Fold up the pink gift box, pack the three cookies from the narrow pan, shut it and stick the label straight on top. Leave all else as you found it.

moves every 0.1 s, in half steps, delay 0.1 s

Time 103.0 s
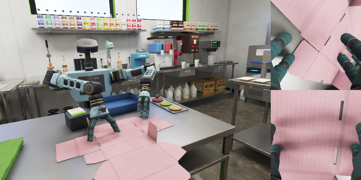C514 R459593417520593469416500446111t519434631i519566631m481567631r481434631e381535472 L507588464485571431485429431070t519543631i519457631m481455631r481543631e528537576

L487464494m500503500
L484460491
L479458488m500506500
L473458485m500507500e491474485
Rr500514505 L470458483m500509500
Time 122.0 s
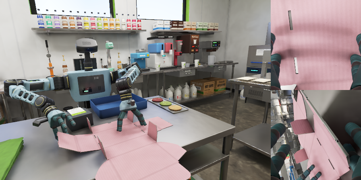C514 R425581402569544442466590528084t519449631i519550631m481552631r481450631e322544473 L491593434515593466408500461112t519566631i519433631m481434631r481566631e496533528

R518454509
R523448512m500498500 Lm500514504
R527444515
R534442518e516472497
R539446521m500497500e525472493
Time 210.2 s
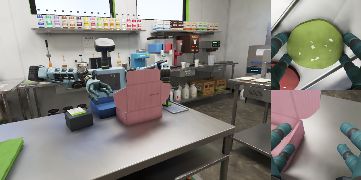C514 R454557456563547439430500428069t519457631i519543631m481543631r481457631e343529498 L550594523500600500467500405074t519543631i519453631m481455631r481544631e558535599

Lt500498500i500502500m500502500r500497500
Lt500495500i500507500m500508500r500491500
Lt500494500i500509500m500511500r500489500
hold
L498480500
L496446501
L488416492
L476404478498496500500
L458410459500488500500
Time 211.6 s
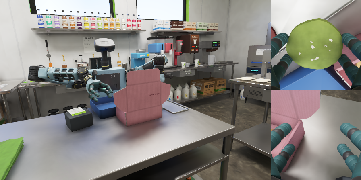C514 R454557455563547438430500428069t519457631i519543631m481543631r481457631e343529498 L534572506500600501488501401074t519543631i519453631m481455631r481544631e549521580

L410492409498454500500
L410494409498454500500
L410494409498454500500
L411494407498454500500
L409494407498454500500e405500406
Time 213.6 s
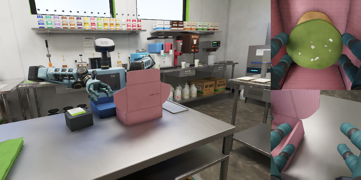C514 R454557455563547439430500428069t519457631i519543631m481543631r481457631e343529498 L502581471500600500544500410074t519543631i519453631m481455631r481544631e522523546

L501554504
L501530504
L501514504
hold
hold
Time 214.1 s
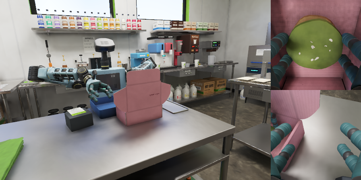C514 R454557455563547439430500428069t519457631i519543631m481543631r481457631e343529498 L502589472500600500544500410074t519543631i519453631m481455631r481544631e523526545

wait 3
L501498504
hold
hold
Lt500496500i500507500m500507500r500493500
Lt500499500i500502500m500502500r500498500
Lt500501500i500499500m500499500r500501500
Lt500503500i500497500m500497500r500503500
Lt500505500i500495500m500495500r500505500
Lt500508500i500493500m500493500r500507500
Lt500505500i500498500m500496500r500505500
Lm500499500
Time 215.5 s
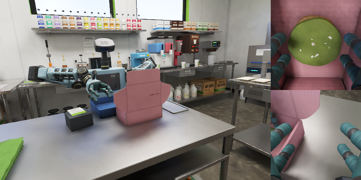C514 R454557455563547439430500428069t519457631i519543631m481543631r481457631e343529498 L502589472500600500544500410087t519551631i519447631m481449631r481550631e523526545

L501494504
L501466504
L501432506
L507408513500502500500
L513404528500506500500
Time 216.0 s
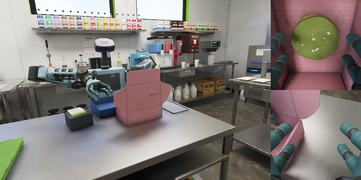C514 R454557455563547439430500428069t519457631i519543631m481543631r481457631e343529498 L502580472500600500544500410087t519551631i519448631m481448631r481552631e523523547

L529432558500516500500
L543466588500526500500e565466573
L554494612500534500500e585476594
L560508625502538500500e587488604
L561512627502538500500e584502608
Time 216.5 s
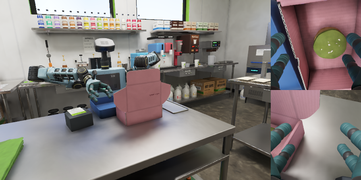C514 R454557455563547439430500428069t519457631i519543631m481543631r481457631e343529498 L511572489500600499526499404087t519551631i519448631m481448631r481552631e536516563

L561514629502538500500e576512612
L561514627502538502500
L561514627502538502500
L561514627502538500500
L561516627502538500500
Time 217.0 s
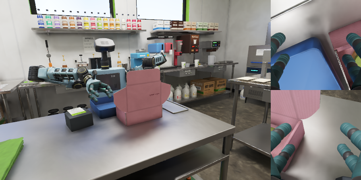C514 R454557455563547439430500428069t519457631i519543631m481543631r481457631e343529498 L524575516500600499499499400087t519551631i519448631m481448631r481552631e551521588

L559516627504538499500
L559516627504538499500
L559514627504538499500
L557514619502536500500
L539510586502526500500
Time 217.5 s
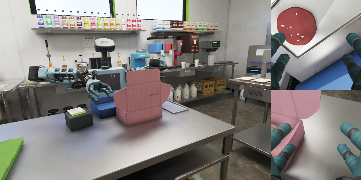C514 R454557456563547439430500428069t519457631i519543631m481543631r481457631e343529498 L537578542500600499471499404087t519551631i519448631m481448631r481552631e557539615

hold
L505502515
hold
hold
hold
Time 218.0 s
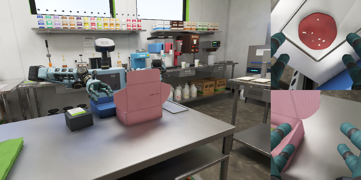C514 R454557455563547439430500428069t519457631i519543631m481543631r481457631e344529498 L539578548500600500466500406087t519551631i519448631m481448631r481552631e556544620

L498524500t499502500i500498500m500498500r500502500
L497550496
L497564494
L497562496
L498556498
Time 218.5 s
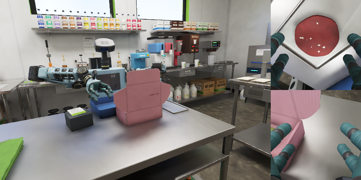C514 R454557455563547439430500428069t519457631i519543631m481543631r481457631e344529498 L539588547500600500466500406090t518553631i519447631m481447631r481553631e556546620

L498550500
L498532502
L500516502
L498504502
hold
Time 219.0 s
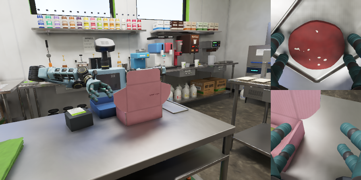C514 R454557456563547439430500428069t519457631i519543631m481543631r481457631e344529498 L539594547500600500466500406090t518553631i519447631m481447631r481553631e556548621

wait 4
L498500500
hold
hold
L498498500
hold
hold
Lt500494500i500505500m500505500r500494500
hold
Lt500494500i500505500m500505500
Lt500494500i500505500m500505500r500495500
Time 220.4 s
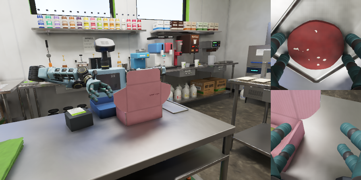C514 R454557456563547439430500428069t519457631i519543631m481543631r481457631e344529498 L539594547500600500466500406081t518548631i519451631m481451631r481548631e556548621

Lt500494500i500505500m500505500r500494500
Lt500494500i500505500m500505500
Lt501500500i500501500m500501500r500495500
Lt500497500i500505500m500505500
Lt500493500i500510500m500511500r500491500
hold
L498480500
L498444498
L492416487500498500500
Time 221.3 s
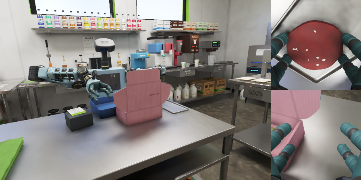C514 R454557456563547439430500428069t519457631i519543631m481543631r481457631e343529498 L539593547500600500466500406073t519544631i519455631m481454631r481544631e556547620

L482404471500494500500e502434457
L472410446502488500500e502418433
L461422424500482500500e494406416
L452442407500476500500
L445464394500468500500
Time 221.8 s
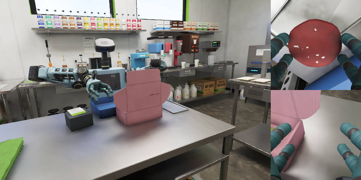C514 R454557456563547438430500428069t519457631i519543631m481543631r481457631e344529498 L534575537500600500473500404072t519543631i519455631m481454631r481544631e556531606

L440480387500464500500
L439490383498462500500
L439494383496462501500
L439496383496462501500
L439496383498460500500e438470386
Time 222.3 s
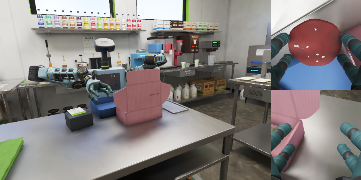C514 R454557455563547438430500428069t519457631i519543631m481543631r481457631e344529498 L522571512500600501499501400072t519543631i519455631m481454631r481544631e548519581

L439496383498460500500
L441496383498460498500
L441494383496462499500
L441496383496462501500
L441496383496460501500
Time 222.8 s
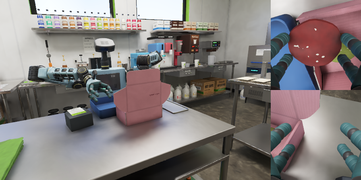C514 R454557455563547438430500428069t519457631i519543631m481543631r481457631e343529498 L509570487500600501528501404072t519543631i519455631m481454631r481544631e531516557

L451496403498468500500
L471498442498480498500
hold
hold
hold
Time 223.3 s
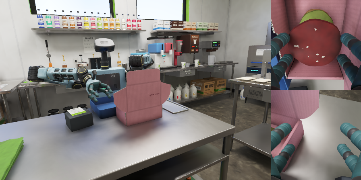C514 R454557455563547439430500428069t519457631i519543631m481543631r481457631e343529498 L501569472500600501544501410072t519543631i519455631m481454631r481544631e519520546

L503500504498500500500
L500500502
hold
hold
hold
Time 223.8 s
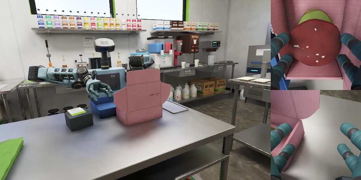C514 R454557455563547439430500428069t519457631i519543631m481543631r481457631e343529498 L502569472500600500544500410072t519543631i519455631m481454631r481544631e519520546

L503498504
L503498506
hold
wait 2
L501536504
L501572504
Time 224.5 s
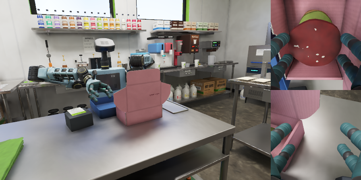C514 R454557455563547439430500428069t519457631i519543631m481543631r481457631e343529498 L502569472500600500544500410072t519543631i519455631m481454631r481544631e520520547

L503586504
L503570504
L501542504i501509500m501509500r501491500
Li501509500m501509500r501491500
Li501509500m501509500r501491500
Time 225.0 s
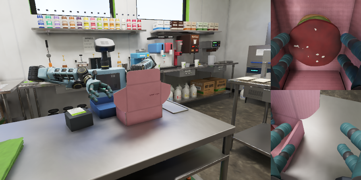C514 R454557455563547439430500428069t519457631i519543631m481543631r481457631e343529498 L502584472500600500544500410072t519543631i519455631m481454631r481544631e523524546

Li501509500m501509500r501491500
Li501509500m501509500r501491500
Li501509500m501509500r501491500
Rt500502500i500496500m500496500r500504500 L500498502t500497500i501505500m501505500r501496500
Rt500507500i500489500m500489500r500511500 Lt500499500i500499500m500499500r500499500
Rt500503500i500495500m500495500r500505500 Lt500502500i500498500m500498500r500502500
Rt500499500i500502500m500502500r500498500 Lt500504500i500496500m500496500r500504500
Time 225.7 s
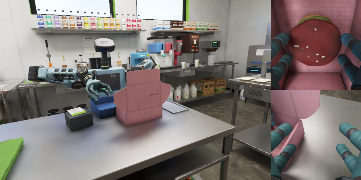C514 R454557455563547439430500428060t519461631i519537631m481537631r481463631e343529498 L502584472500600500544500410074t519543631i519453631m481453631r481544631e523524546

Lt500507500i500495500m500495500r500506500
Li500497500m500497500
Lm500499500
Lt500501500m500501500r500501500
L501488504
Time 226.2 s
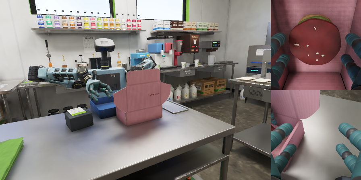C514 R454557455563547439430500428065t519459631i519541631m481541631r481459631e343529498 L502584472500600500544500410085t519550631i519450631m481449631r481550631e523524546

L501466504
L500442502
L500424502
L506426509497506496500e485468509
L516444521493518487500
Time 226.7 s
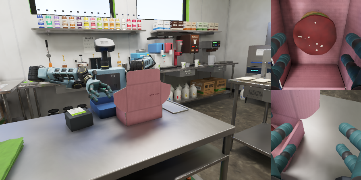C514 R454557455563547439430500428066t519459631i519541631m481541631r481459631e343529498 L502572472501600500543499410085t519550631i519450631m481450631r481550631e521521547

L525464534488530480500
L528476540487536476500
L530480541485538474500
L530482539487538474500
R521504504501504496500 L529484537487538474500
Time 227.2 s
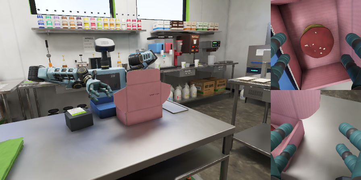C514 R454557455563547439430500428066t519459631i519541631m481541631r481459631e343529498 L508566479516598488518485403085t519550631i519450631m481450631r481550631e527512557

R557516510506512487500 L527486534487538474500
R590526516510520478500e601464452 L526488528485538474500
R608532520513524473500e624470446 L524492522485536474500
R606536523511524473500e627484450 L524494518485536474500
R590544522510520478500e616502458 L521494516487536474500
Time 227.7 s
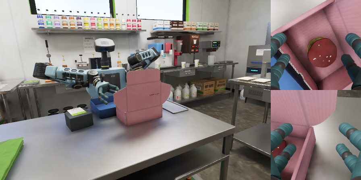C514 R471562457561543433422514439066t519459631i519541631m481541631r481459631e362524489 L514564484529591471487474404085t519550631i519450631m481450631r481550631e533509568

R564554516507514482500e589516467 L519494517487538474500
R537564513 L519494517487538474500
R518558509 L519494517485538474500
L521496516485538474500
R500516502 L521496516485538474500
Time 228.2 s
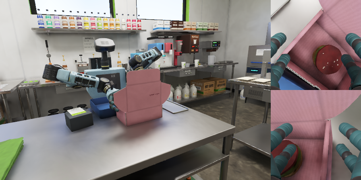C514 R480574459560541431420522444066t519459631i519541631m481541631r481459631e375528484 L519563486535581452456469416085t519550631i519450631m481450631r481550631e539509578

L521496516485536474500
R498500502 L525496514485536474500
L528498509487536474500e527518548
L529500505487538474500e533532545
L531500500485538474500e541548543
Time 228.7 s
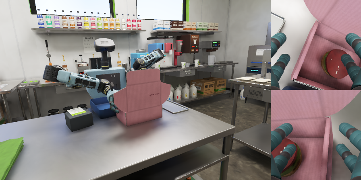C514 R480575460560541431420522444066t519459631i519541631m481541631r481459631e375528484 L525562488533568435429473435085t519551631i519450631m481450631r481550631e546513588

L533502500485538474500e543556545
L533502500485538474500e541564545
L533502500485536474500e538566548
L533500500485536474500e532566549
L535500500485538474500e525568548
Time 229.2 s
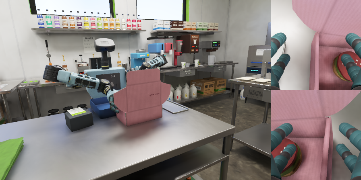C514 R480574460560541431420522444066t519459631i519541631m481541631r481459631e375528484 L531562487524555420410482461085t519551631i519450631m481450631r481550631e555526598

L535500500485538474500e519562549
L535500500485538474500e516560550
L534500498485538474500e510554545
L528500499486530478500e506544533
Le504528520
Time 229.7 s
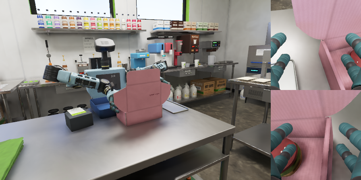C514 R480574460560541431420522444066t519459631i519541631m481541631r481459631e375528484 L539563486510543410401497488085t519551631i519450631m481450631r481550631e558538608

L506498501
L500498502500502498500
L498498500
hold
hold
hold
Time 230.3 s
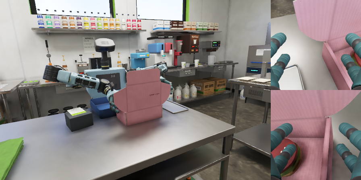C514 R480574460560541431420522444066t519459631i519541631m481541631r481459631e375528484 L540563486508541409400500491085t519551631i519450631m481450631r481550631e558540609

hold
L496498501
L494498499
hold
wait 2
R507500505 L511500470500502500500t500497500i500503500m500504500r500497500
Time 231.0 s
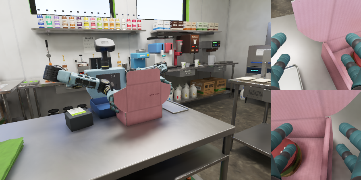C514 R480574460560541431420522444066t519459631i519541631m481541631r481459631e375528484 L539562486508541409400500491085t519551631i519450631m481450631r481550631e558539609

R516500509 L523500439500504500500t500494500i500506500m500506500r500494500
R516500509 L523500428500506500500i500506500m500506500
L511500441t500494500i500506500m500506500r500494500
L491498461i500505500m500505500r500495500
L477496474498498500500t500488499i500517499m500518499r500483499
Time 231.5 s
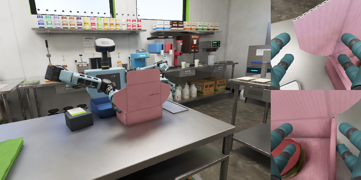C514 R482575461560541431420522444066t519459631i519541631m481542631r481459631e378528484 L542563474505541409400500494070t519543631i519457631m481457631r481543631e558535599

Rm500499500 L471498487500484500500t500495500i500508500m500508500r500492500
R498498500 L475498499500470500500t500501500i500498500m500498500r500502500e493486463
L477498506500460498500
L478496510498458498500i500495500
Rm500498500 L479496510498462498500t500502500
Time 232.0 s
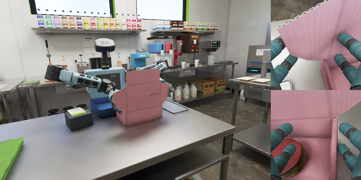C514 R482574461560541431420522444066t519459631i519541631m481542631r481459631e378528484 L538563473523541412403500475067t519540631i519457631m481461631r481540631e556533591

L483494509498466500500
Rm500497500 L485496509500468500500t500501501i500501501
L483496509500470500500i500502501
L472498515500484500500i500504501
Rm500496500 L459496522500498498500i500505500
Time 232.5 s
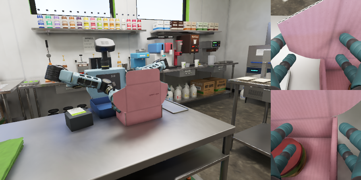C514 R482574461560541431420522444066t519459631i519541631m481543631r481459631e378528484 L535562475541541418411499455071t519541631i519454631m481460631r481541631e554530583

L450498524500508498500i500506500
L443498521500514500500i500508500
Rm500493501 L440498515502520500500i500510500
Rm500492501 L441498511502526500500i500510500e502496512
L445498510500536500500i500510500e507502525
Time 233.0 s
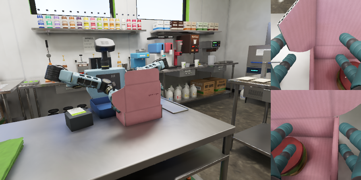C514 R482574461560541431420522444066t519459631i519541631m481543631r481459631e378528484 L523562479532541415406500465068t519541632i519458631m481460631r481541631e554529584

Rm500493500 L450500507500542500500
Rm500493500 L458498502500546500500
L465498498500544500500
L495498507500532500500
L526498521
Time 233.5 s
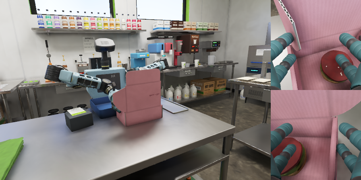C514 R482575461560541431420522444066t519459631i519541631m481541631r481459631e378528484 L515562479506541409400500494064t519541632i519461631m481460631r481541631e556532591

L555498522500502500500i500503499
L566500514500494500500
L565500500500492500500i500501500
R496496501498498500500m500497499 L555504492500492500500i500499500e500502508
R484474499496494503500m500498499 L534512496498486509500i500498500
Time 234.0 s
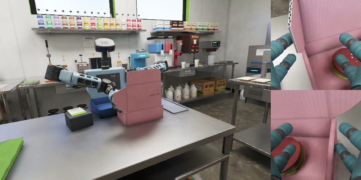C514 R482574461560541431420522444066t519459631i519541631m481538631r481459631e378528484 L528562481507541409400499492062t519541632i519463631m481460631r481541631e558536600

R465450498493490507500m500499499 L511522504497478519500i500496500
R444440494488484512500m500501500e420472527 L494528513495474527500
R430448487483478517500m500504500e405480534 L486534515495472529500
R434460462479474520500 L477546506497476525500
R446470439479474520500 L469556498497482519500
